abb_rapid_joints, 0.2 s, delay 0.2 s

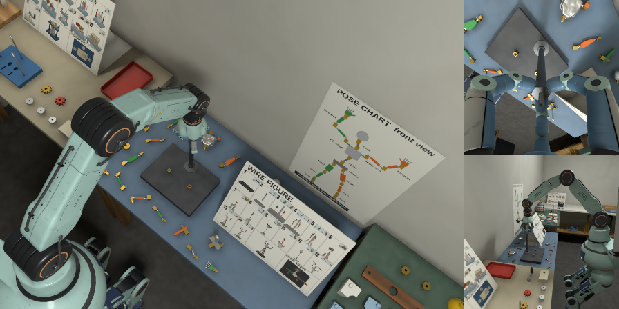R joints 6 30 91 1 49 70, 516 -60 886, -1 -1 -100, 23 -97 0, 16, tips 0 -16 132, 13 8 132, -15 9 132. Torso joints 230. Base. Camera -41 -463 2192, 41 18 -89, 57 -82 9
MoveAbsJ [6.3,30.3,91.2,0.9,49.2,69.6], vmax, fine, tool0;
g_MoveTo 16.4;
Set_thumb [0.0,-16.4,131.7];
Set_index [12.9,7.8,132.3];
Set_middle [-14.7,8.9,132.4];
Set_torso [230.0];
Set_base [0.0,0.0,0.0];

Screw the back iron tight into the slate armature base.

MoveAbsJ [6.4,29.9,91.6,1.0,49.1,120.0], vmax, fine, tool0;
g_MoveTo 1.4;
Set_thumb [0.0,-4.8,123.4];
Set_index [-2.7,-2.8,119.1];
Set_middle [3.8,-0.4,118.2];
Set_base [-0.1,-0.1,0.0];
